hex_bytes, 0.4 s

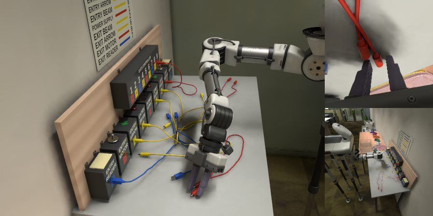R 51 623 659, -36 85 -39, 72 0 -69, 25. Base. Camera 643, -4 47 88, 100 8 0

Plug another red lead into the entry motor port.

801803807800800800BAA800800800
